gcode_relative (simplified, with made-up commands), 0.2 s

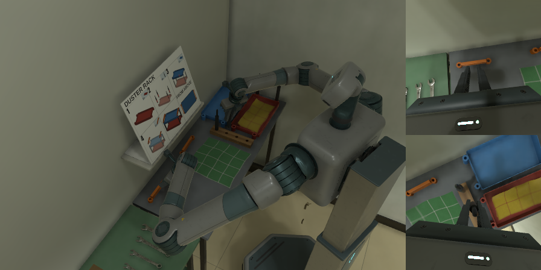R 674 -115 128, 26 -5 -96, -20 -98 0, 19. L 583 382 94, 49 18 -85, 35 -93 0, 20. Base. Camera -320 914 1474, 53 -45 -72, -66 -75 -1

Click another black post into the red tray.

T1 G91 G1 X3.9 Y-24.6 Z-0.5 A0.1 B-0.1 C-5.2 S0.4
